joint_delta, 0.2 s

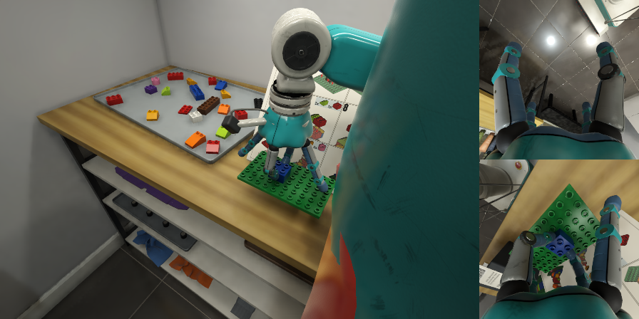R joints -17 41 -6 132 38 -103 118, 226 -378 86, 1 -1 -100, -4 -100 1, 25, tips 0 -16 122, 82 0 119, 0 22 122, -82 0 119. L joints -55 50 40 137 -113 94 -87, 98 518 186, 0 0 -100, 0 -100 0, 126, tips 0 73 123, 73 0 123, 0 -73 123, -73 0 123. Torso joints 589. Base. Head -58 40. Camera 120 -72 373, 41 -65 -64, -85 -53 0

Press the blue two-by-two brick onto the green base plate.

R529543491522550485551485t500523486i502500498m500467479r498500498 L500499498499498498499500 T501 B500500500
